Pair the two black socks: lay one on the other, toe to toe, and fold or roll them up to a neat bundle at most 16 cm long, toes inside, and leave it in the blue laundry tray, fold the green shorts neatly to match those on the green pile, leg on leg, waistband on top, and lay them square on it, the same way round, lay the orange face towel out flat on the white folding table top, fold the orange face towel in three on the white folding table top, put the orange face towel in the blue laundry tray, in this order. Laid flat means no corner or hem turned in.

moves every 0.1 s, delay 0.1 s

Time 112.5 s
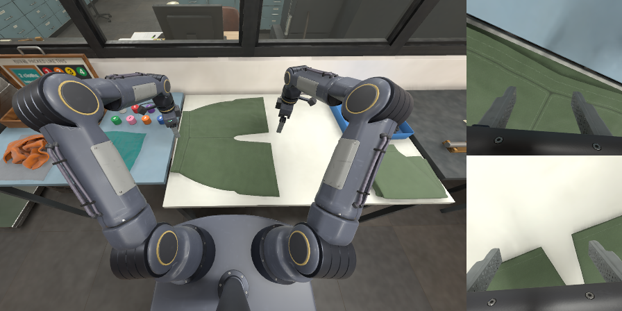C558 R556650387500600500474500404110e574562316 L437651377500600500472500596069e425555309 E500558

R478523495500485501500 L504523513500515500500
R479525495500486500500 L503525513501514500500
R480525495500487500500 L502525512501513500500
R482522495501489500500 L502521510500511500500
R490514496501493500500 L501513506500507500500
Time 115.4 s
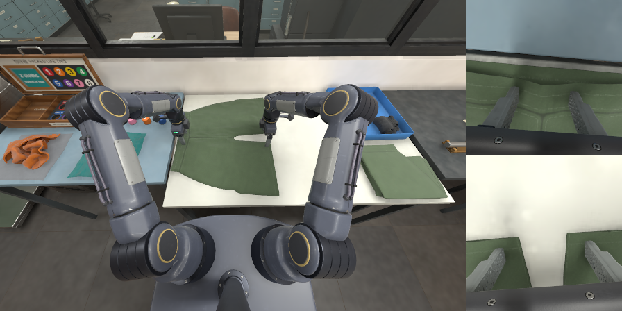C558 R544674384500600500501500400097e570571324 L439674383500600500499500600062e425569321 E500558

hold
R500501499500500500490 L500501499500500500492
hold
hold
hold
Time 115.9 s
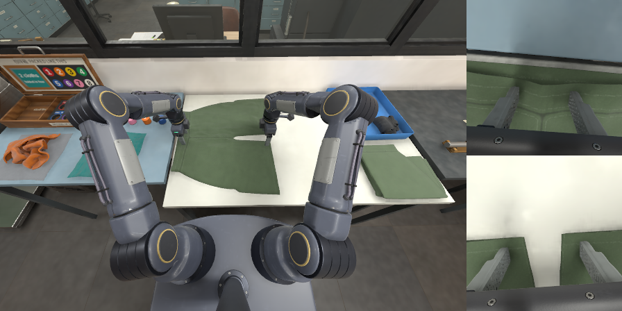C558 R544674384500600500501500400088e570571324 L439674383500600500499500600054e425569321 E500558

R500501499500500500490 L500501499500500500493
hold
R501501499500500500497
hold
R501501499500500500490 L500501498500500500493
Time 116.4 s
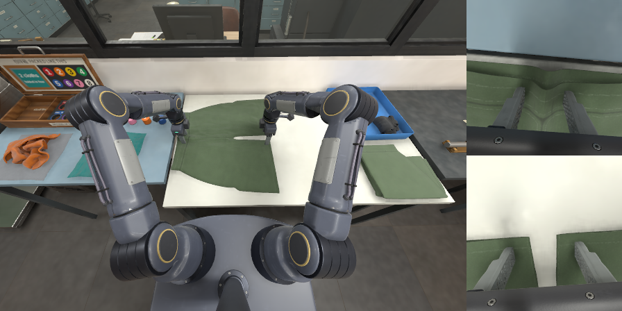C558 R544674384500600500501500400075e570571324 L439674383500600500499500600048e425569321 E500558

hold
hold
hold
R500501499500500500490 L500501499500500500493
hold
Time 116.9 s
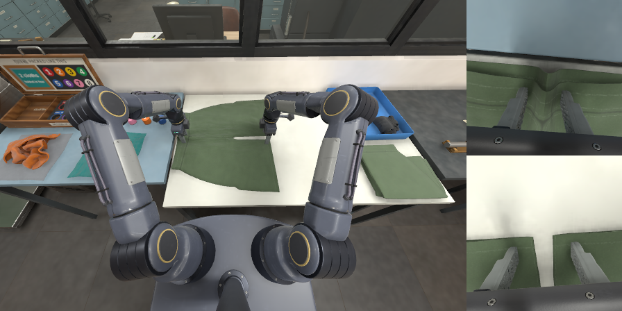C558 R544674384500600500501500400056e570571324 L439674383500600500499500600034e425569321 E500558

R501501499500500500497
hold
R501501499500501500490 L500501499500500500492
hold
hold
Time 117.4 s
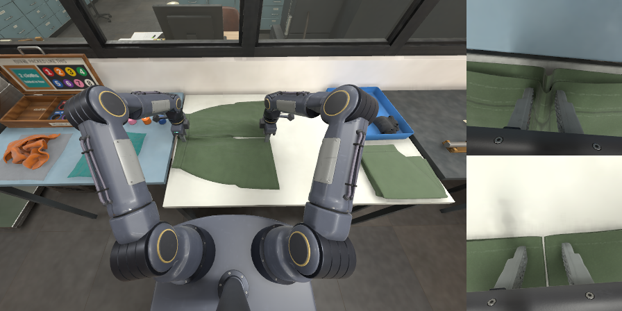C558 R544674384500600500500500400043e570571324 L439674383501600500499500600026e425569321 E500558

hold
R501501499500500500490 L500501498500500501493
hold
R500501499500500500497
hold
R501501499500500500490 L500501499499500500493
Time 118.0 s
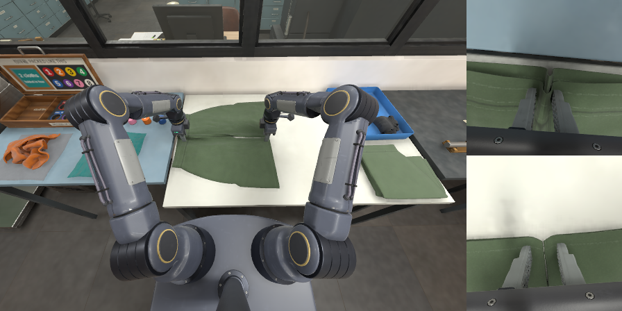C558 R544674384500600500501500400032e570571324 L439674383500600501499499600020e425569321 E500558

hold
hold
hold
R501501499500500499490 L500502499500500500495
hold
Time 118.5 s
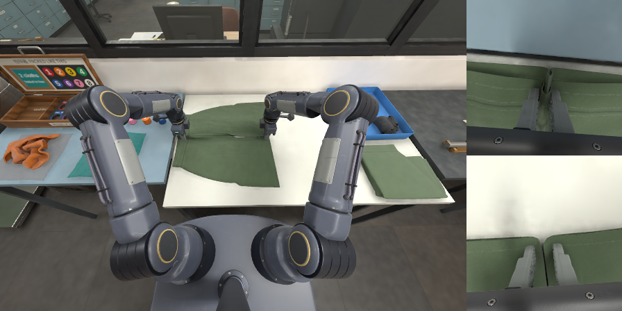C558 R544674384499600500501500400015e570571324 L439674383500600500499500600008e425569321 E500558

R500501499500500500497
hold
hold
R501501499500500500495
R501501499500500500495
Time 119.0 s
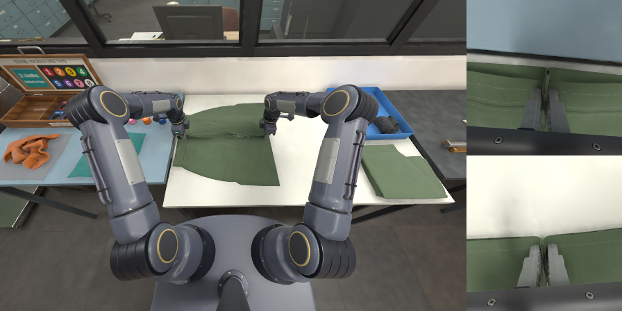C558 R544674384500600500501500400004e570571324 L439674383500600500499500600007e425569321 E500558

hold
hold
hold
R500501499500500500490
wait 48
R501492499 L500492498
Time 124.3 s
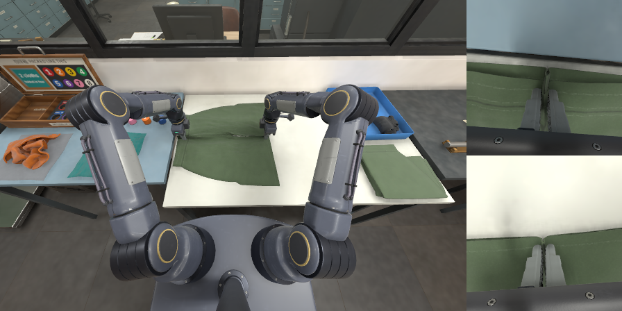C558 R544674384500600500501500400004e570571324 L439674383500600500499500600007e425569321 E500558

R501482499 L500483498
R500475499 L500476499501501500495
R500473499 L500474499
R500472499 L500472500500500500500
R501471499 L500470500
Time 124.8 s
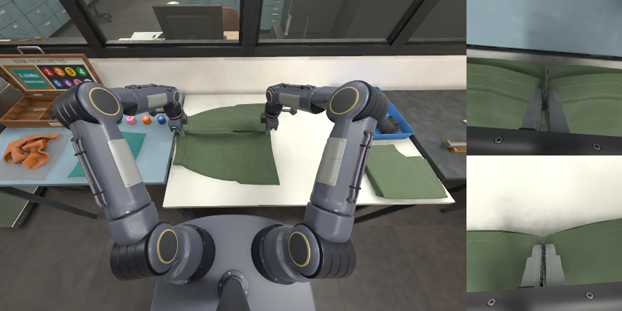C559 R544662384500600500501500400004e571565320 L439662383500600500500500600005e425563317 E500558

R501470499 L500469500
R501468499501500499500 L501468500501500500500
R500466500503500499500 L501466501503500500500
R500464500504501500500 L501463502504501500500
R502461500505501500500 L501461502505501500500
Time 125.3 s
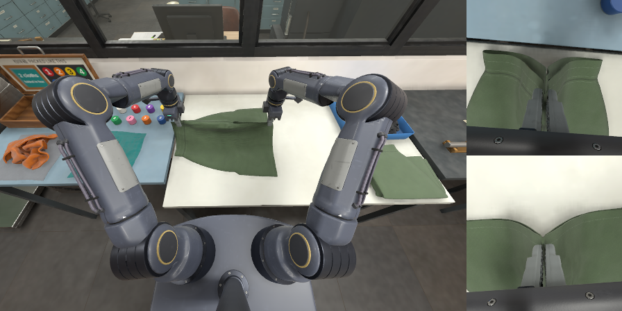C559 R544645384500600504500504400004e571558313 L440644384500600504500496600005e425556310 E500558

R502460501506501500500 L502460503506501500500
R502460501506501500500 L502460503506501500500
R503463500505501500500 L502463504505501500500
R504466501505501500500 L503466506506501500500
R504469502506502500500 L504469506506502500500
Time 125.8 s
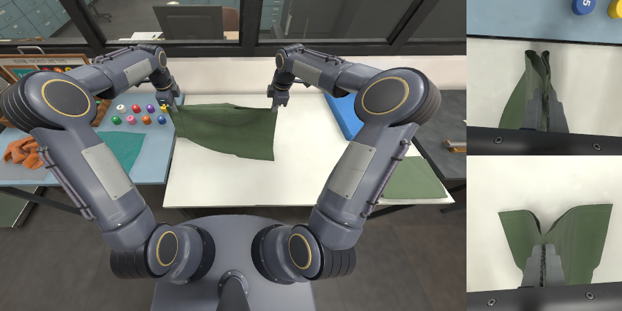C558 R546623385500599515498515401004e572550305 L441623387501599515502485599005e426549303 E500558

R505473502506503499500 L505473507506503500500
R507476502506504499500 L507476510506504500500
R510479503506505499500 L510479514506505500500
R512480505507505499500 L513479517507505499500
R514480506507505499500 L516480521507505499500
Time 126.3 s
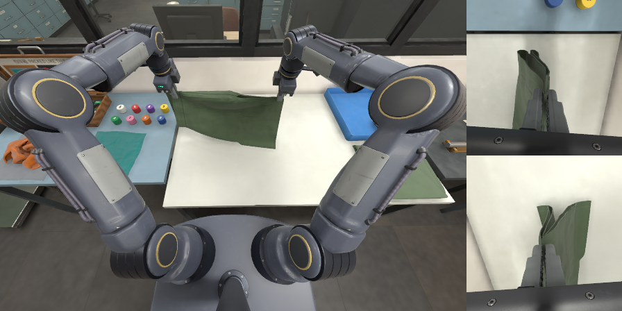C559 R550612387503597525491525404004e573545299 L445612393503597524509475597005e427548302 E500558

R515482506506505499500 L517482523506505499500
R517484507505505499500 L519485525506505500500
R518486507505505499500 L521486526506505500500
R519488507506505499500 L521487526506504499500
R519489507506504499500 L521489527506504499500
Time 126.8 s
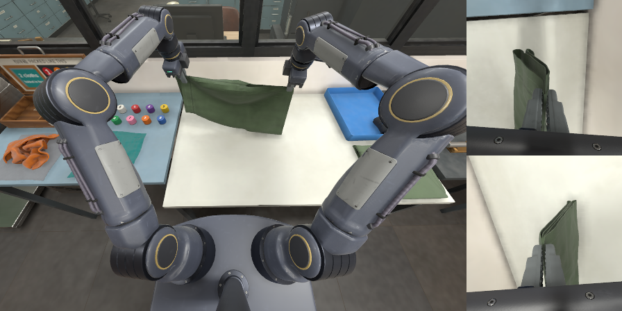C559 R559604392507594534483535408003e574544295 L456604407507594534517466592005e434553311 E500558

R518491507505504500500 L520491527505504500500
R518493507504504500500 L521493527505504500500
R517495506504503499500 L520495525505503499500
R516496505504503499500 L518496522504503499500
R509497503 L510497512503502500500
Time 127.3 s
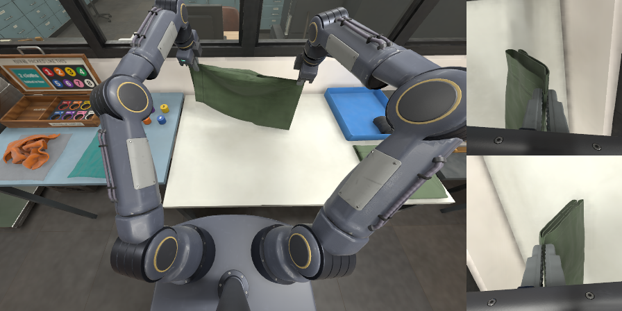C559 R568601395510591540478542412003e576544294 L467601421511591540522459588005e445564322 E500558

hold
L498498499
hold
hold
hold
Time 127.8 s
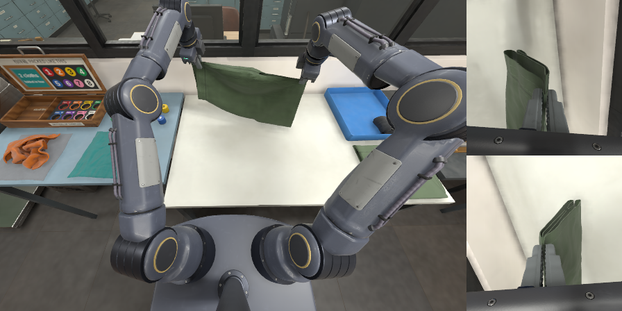C559 R569601396510591541477542412003e576544294 L468601422511591541523457588005e446565323 E500558

hold
hold
hold
hold
hold
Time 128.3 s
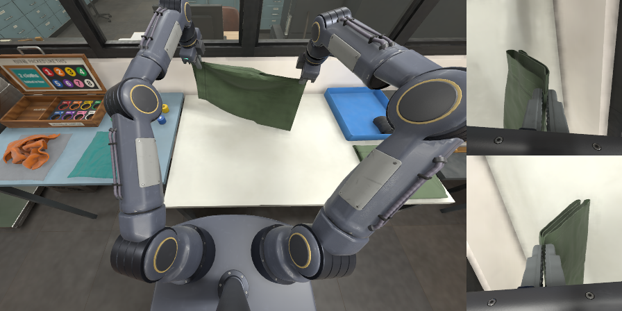C559 R569601396510591541477542412003e576544294 L468601422511591541523458588005e446565323 E500558

hold
hold
hold
hold
hold
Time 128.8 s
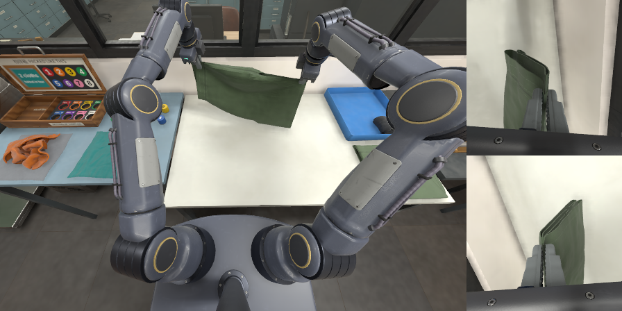C559 R569601396510591541477542412003e576544294 L468601422511591541523458588005e446565323 E500558

L498499499
hold
L499499498
hold
hold
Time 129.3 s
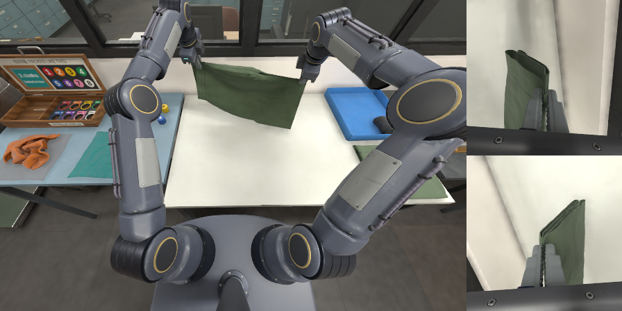C559 R569601396510591541477542412003e576544294 L467601422511591541523457588005e446565323 E500558

hold
hold
hold
hold
hold
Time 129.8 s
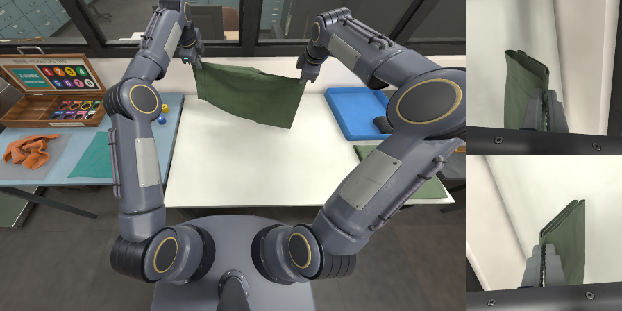C559 R569601396510591541477542412003e576544294 L467601422511591541523458588005e446565323 E500558

hold
hold
R500507497 L499506498
R499514496 L499514496
R499517495 L498517495
R499516493 L498516493
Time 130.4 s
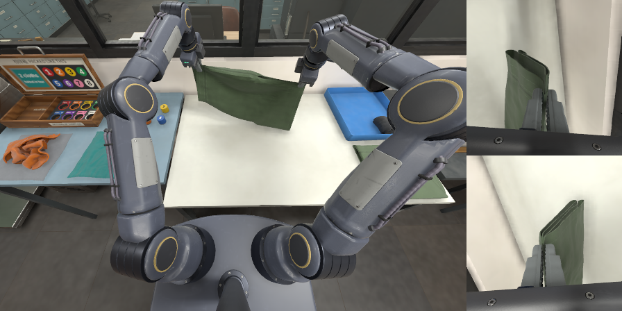C559 R568606395510591541477542412003e576544294 L467606421511591541523458588005e443563321 E500558

R498514490501500500500 L497514490
R497512486502500499500 L496513486501500500500
R496512482 L495511482502500499500
R495511479502500500500 L495511478502500499500
R494512478502500500500 L494511478502500500500
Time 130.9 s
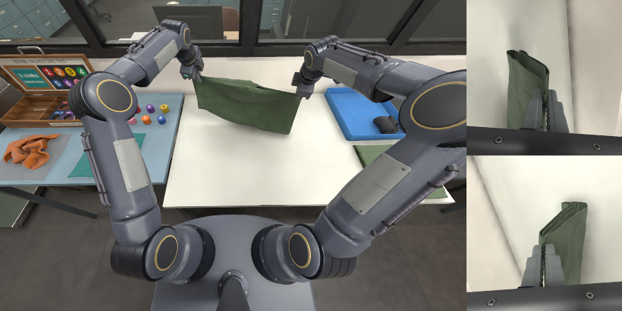C559 R567614386511589544477545414003e577541288 L465614413511589543522455587005e435556314 E500558

R494513478502500499500 L495513478502500500500
R495514479502500499500 L495514478502500500500
R495515479 L494515479502500499500
R495516478502501500500 L494516479502501499500
R494517478 L495517479
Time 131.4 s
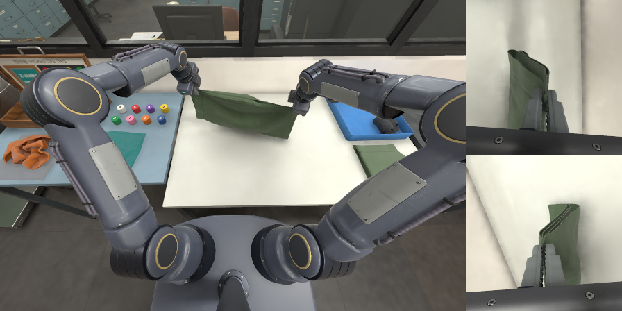C558 R564622377512588546478548415003e577538281 L462622403512588546522452585005e429549305 E500558

R495517478502500499500 L495517478502500500500
R495518479 L495517479
R495519478502500500500 L494519478502500500500
R495518478502500500500 L494518478502500500500
R495518478502500499500 L494519478502500499500
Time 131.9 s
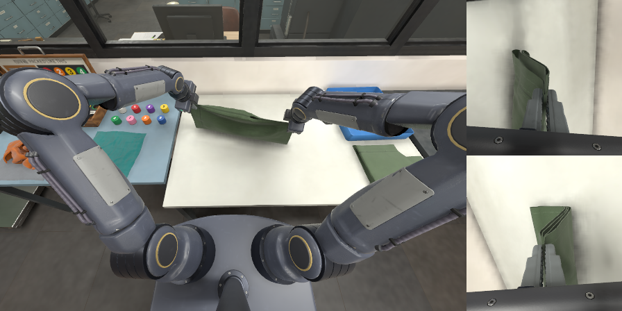C558 R561632366512586549478551417003e577536277 L459632392512586549522450584005e427546298 E500558

R495519478 L495519478
R495520478501500500500 L494519478502500500500
R495519478501500500500 L495518479502500500500
R495519478502500499500 L495519479
R495518479 L495518480501500500500
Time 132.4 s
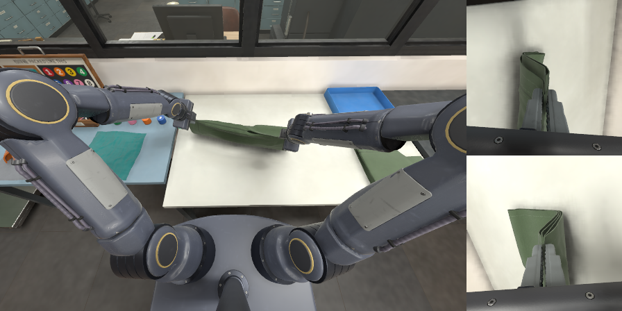C558 R558643354513585551479553418003e574536277 L456643381513585551521447582005e426544295 E500558

R495519480 L495518479502500500500
R495519480501500500500e499503511 L495519479502500500500
R495518480502500500500 L495519480502500500500
R496517481 L495518481
R496517481502501500500 L495517481501500500500
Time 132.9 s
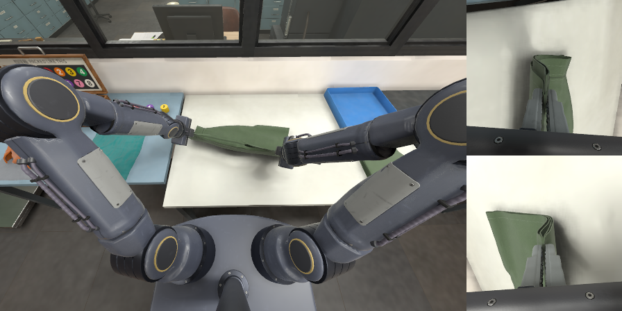C558 R555654344514584553479555419003e573537282 L454654371514583553521445581005e433542295 E500558

R496517481 L495517481501500499500
R496516482502500499500 L496516482
R496516483 L496516483502500500500
R496515483501500500500 L496515484
R496514484 L496514484
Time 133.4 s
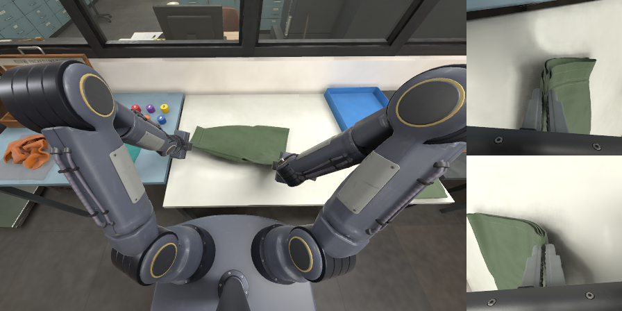C558 R553663335514582555480557420003e572542293 L452663362514582555521443579005e444542299 E500558

R496514485 L496513484
R496513486 L496513486
R497513486501500500500 L496513487
R497511487 L497511487
R498507492 L498506492
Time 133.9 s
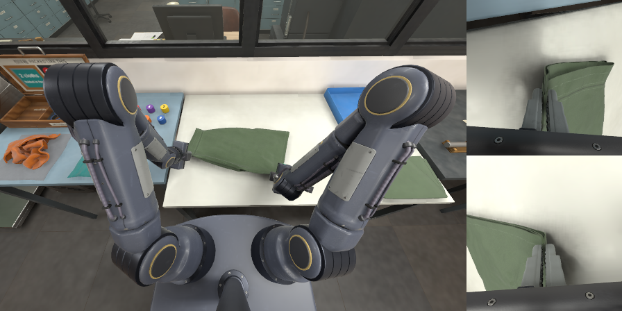C558 R551670328514582556479558421003e570550306 L450670354514582555521443579005e449546304 E500558

hold
L500500499
hold
hold
R501498499500500500510 L500498499501500500510
R501498499500500500525 L500498499501500500523
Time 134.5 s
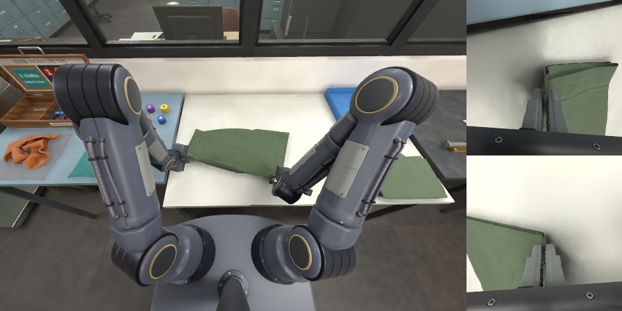C558 R551671327514582556479558421004e570550306 L449670354514582555521443579005e449546305 E500558

R500498499 L500498499
R500498499 L500498499
L500498499
hold
hold
